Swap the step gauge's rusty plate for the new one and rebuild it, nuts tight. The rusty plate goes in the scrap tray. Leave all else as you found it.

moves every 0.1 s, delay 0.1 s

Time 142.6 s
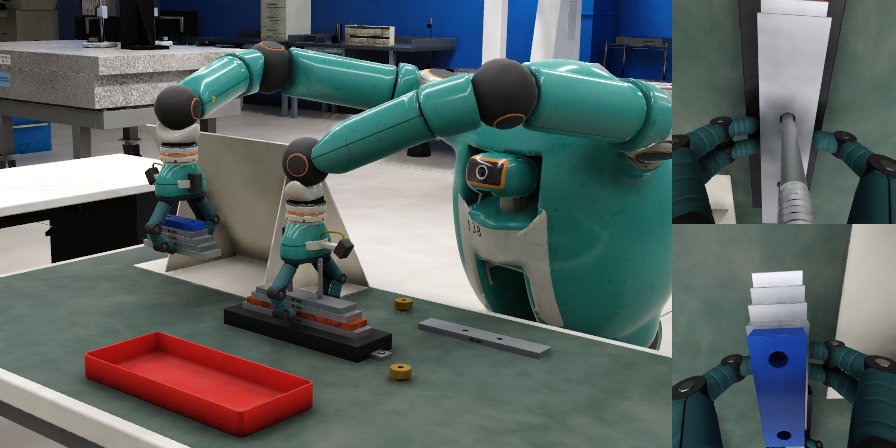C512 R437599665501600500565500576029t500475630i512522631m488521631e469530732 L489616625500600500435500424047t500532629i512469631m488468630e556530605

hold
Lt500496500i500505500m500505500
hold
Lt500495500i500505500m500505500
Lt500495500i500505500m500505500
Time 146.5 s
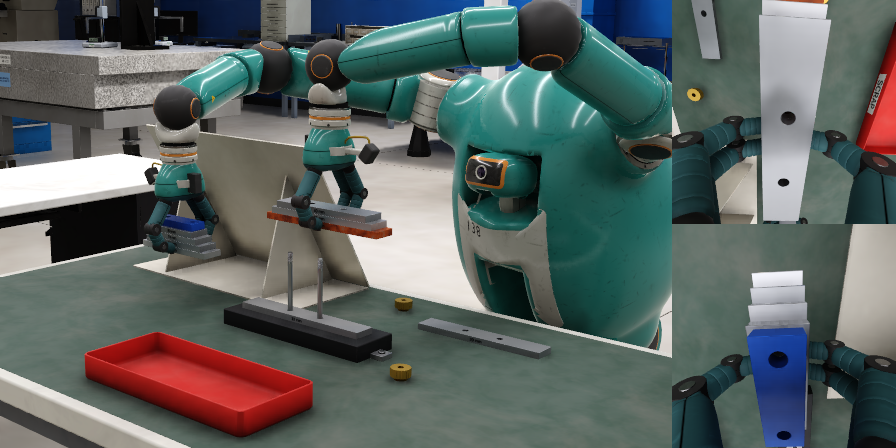C512 R437599665501600500565500576029t500475630i512522631m488521631e469530732 L499581620500600500435500424029t500525630i512478631m488478631e568510600

L548499475500500500500
L549506474e543495475
L548511475e542499478
L546516476e540504480
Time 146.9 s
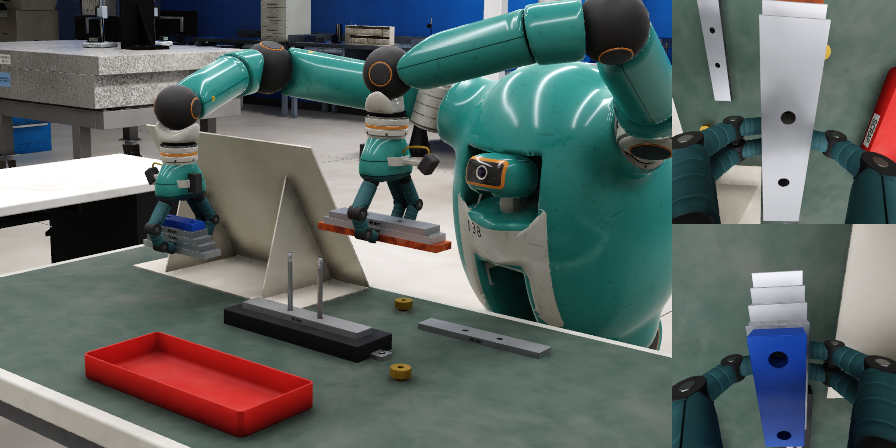C512 R437599665501600500565500576029t500475630i512522631m488521631e469530732 L519584608499600500435499424029t500525630i512478631m488478631e587507587

L544521477e538508483
L541527478e533511485
L538532480e529513487
L533535483e523515490
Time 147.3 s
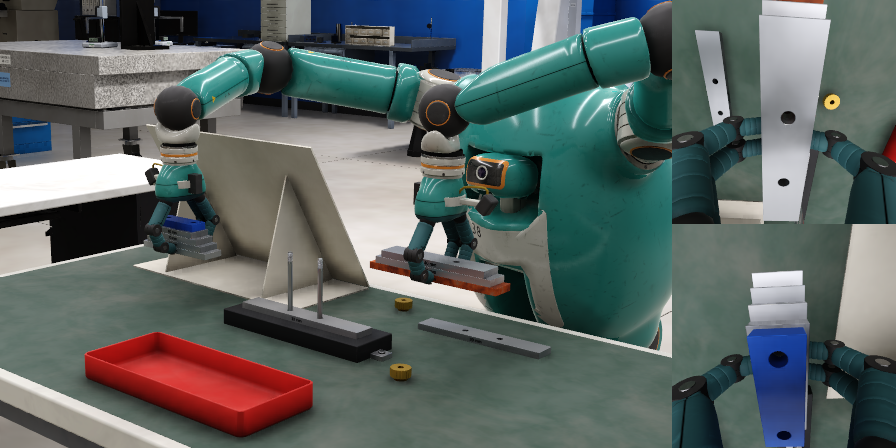C512 R437599665501600500565499576029t500475630i512522631m488521631e469530732 L537596597499600500435500424029t500525630i512478631m488478631e603510578

L528539486e515518491
L519539491500499500500e507515493
L511533495
L506524498499500500500
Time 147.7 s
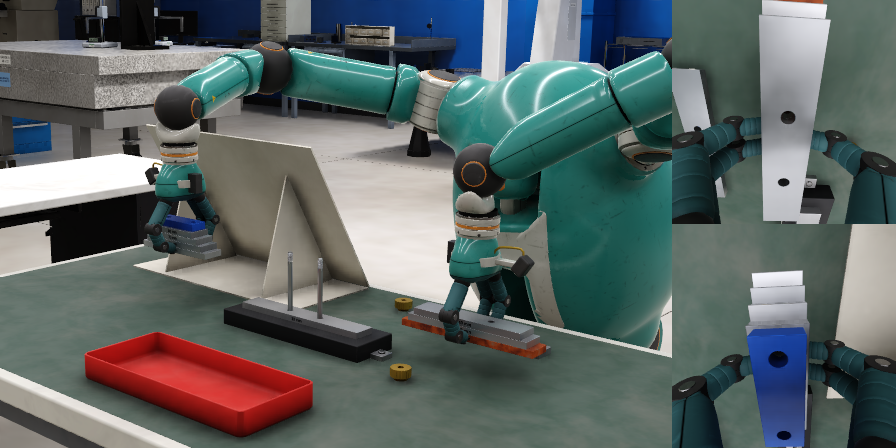C512 R437599665501600500565500576029t500475630i512522631m488521631e468530733 L547615592499600501436500423029t500525630i512478631m488478631e610518574

L504516499
L501509501
L501505501
L501501501
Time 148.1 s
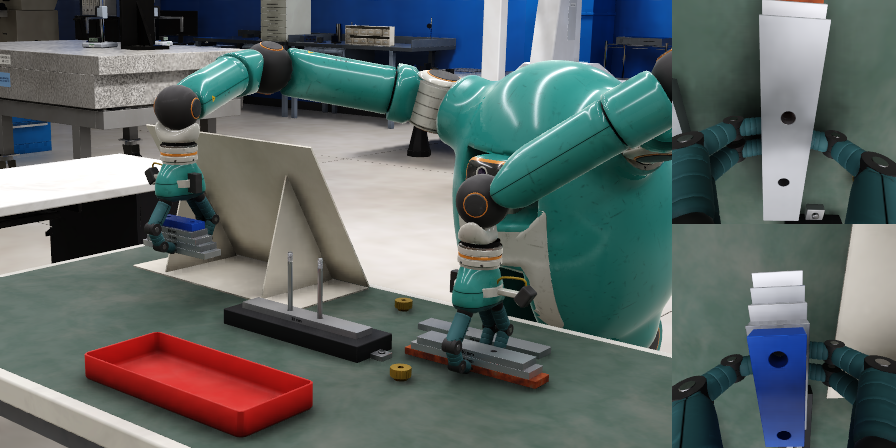C512 R437599665501600500565500576029t500475630i512522631m488521631e468530732 L548624591500600500436500423029t500525630i512478631m488478631e608523573

hold
hold
hold
L502503501t500482490i500515493m500515493
Lt500493497i500506498m500506498
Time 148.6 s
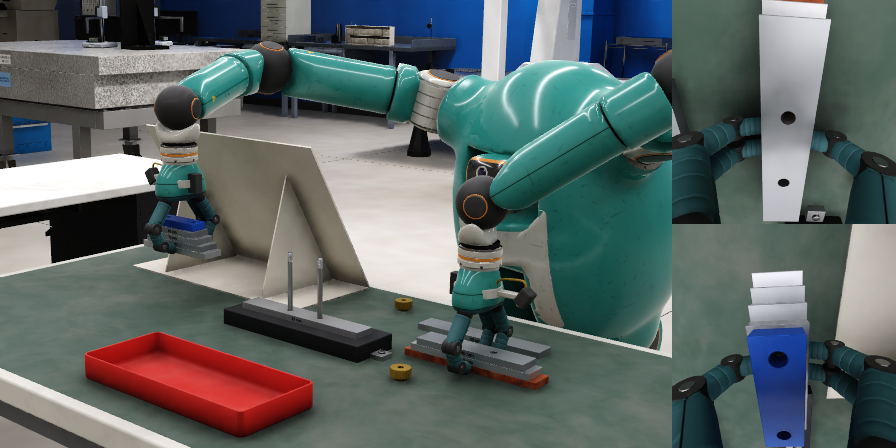C512 R437599665501600500565500576029t500475630i512522631m488521631e468530732 L548624591500600500436500423029t500525630i512478631m488478631e607523573

Lt500501500i500500501m500500501
L501502500t500502500i500498500m500498500
Lt500503500i500496500m500496500
L501501500t500503500i500495500m500495500
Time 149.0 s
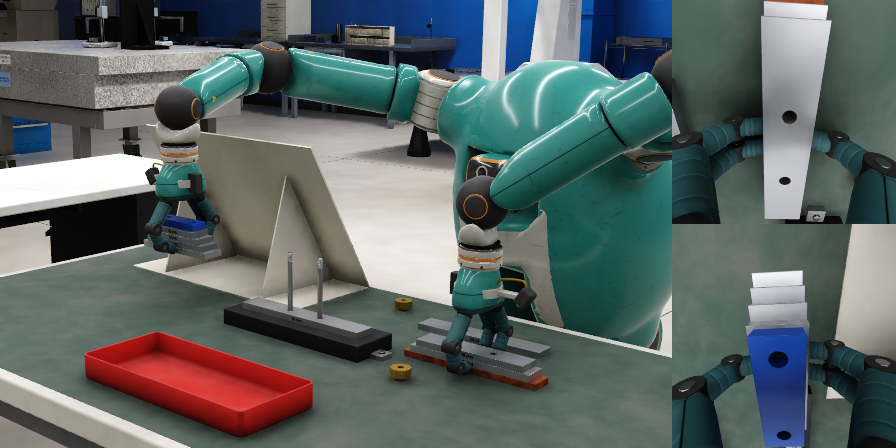C512 R437599665501600500565500576029t500475630i512522631m488521631e468530732 L548624591500600500436499423032t500527630i512478630m488478630e607523572

Rt500523485i500481490m500480488 L502491501t500508502i500490501m500490501
L502478501t500508501i500490501m500489501
L502467504t500503499i500495500m500494500
L503463511t500499499i500499500m500499500e511481505
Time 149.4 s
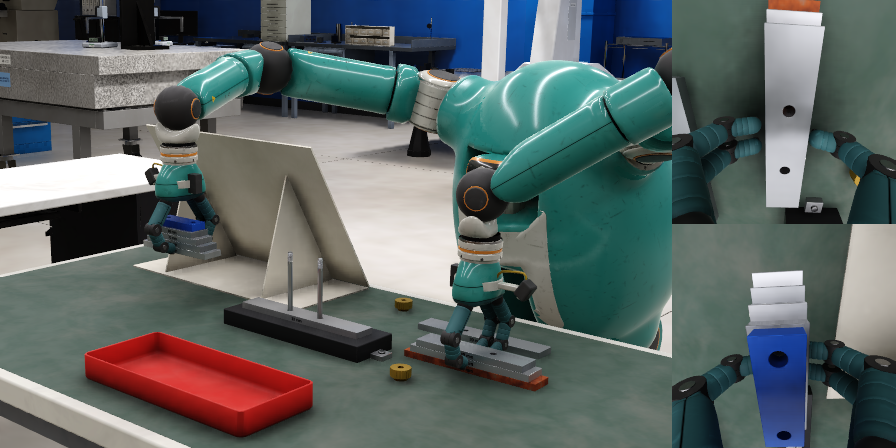C512 R437599665501600500565500576029t500475630i512522631m488521630e468530732 L548620591500600500436499423047t500534631i512469631m488469631e609521573

L506467526e505479507
L507475541
L509485552m500501500
L510492557
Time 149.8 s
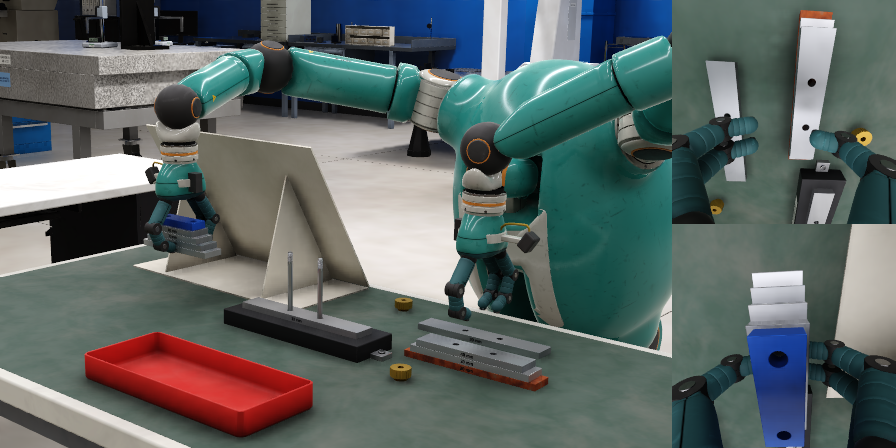C512 R437599665501600500565500576029t500475630i512522631m488521630e469530732 L550606602499600499436499423048t500533630i512468631m488468631e612513575

L509497547
L506500532501500500500
L504501516
hold
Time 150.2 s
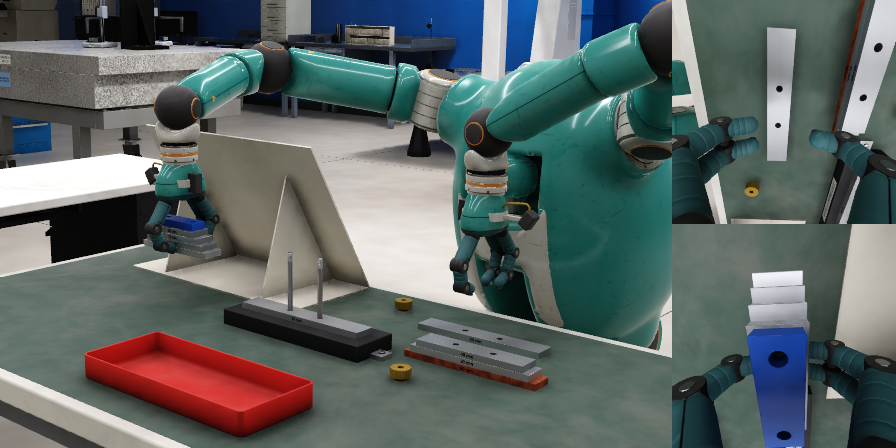C512 R437599665501600500565500576029t500475630i512522631m488521630e469530732 L554604621500600499436499423048t500533630i512468631m488468631e604510578

hold
L500499500
L500500500
L501508499500501500500e497501500
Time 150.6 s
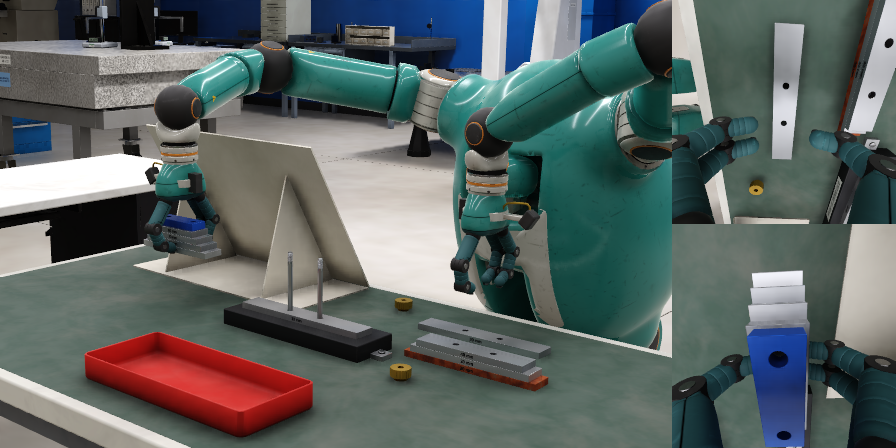C512 R437599665501600500565500576029t500475630i512522631m488521630e469530732 L554604623500600500436500423048t500533630i512468631m488468631e603510579

L502517498
L503527498
L504534497
L503531498
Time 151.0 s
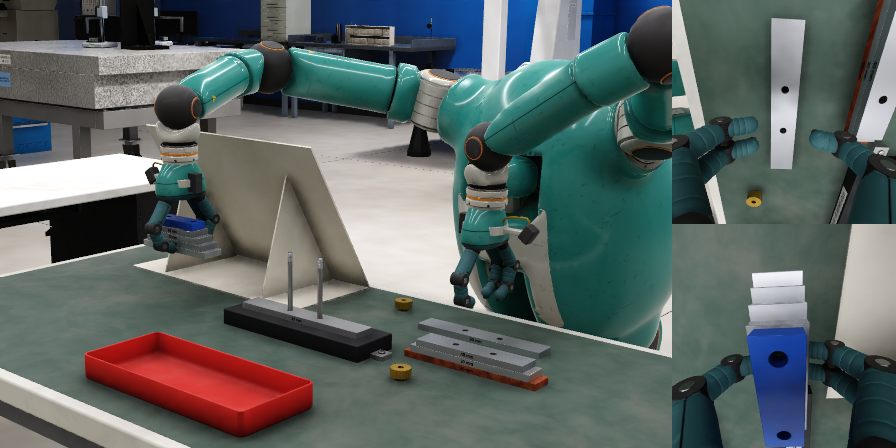C512 R437599665501600500565500576029t500475630i512522631m488521630e469530732 L554611622500600500435500424047t500533630i512468631m488468631e600513578

L501523500501500500500
L501516500e491508501
L501512500e494505500
hold
